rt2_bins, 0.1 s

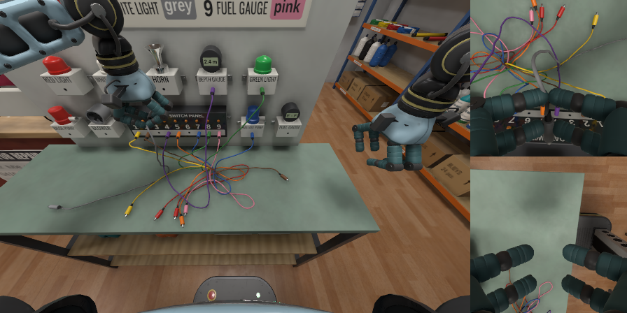R 375 -318 220, -1 0 -100, -100 -4 1, 25, tips 19 -21 109, 19 21 109, -19 21 109, -19 -20 109. L 459 215 256, 2 1 -100, -7 100 1, 0, tips 19 7 108, 19 -8 108, -19 -11 108, -19 11 108. Base. Head 0 48. Camera 132 -1 502, 67 0 -74, 0 -100 0

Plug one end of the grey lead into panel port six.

0 128 128 128 128 128 128 197 128 128 128 128 128 128 128 128 128 128 128 128 130 122 117 128 128 127 255 128 128 128 128 128 128 128 128 128 128 128 128 128 128 128 128 128
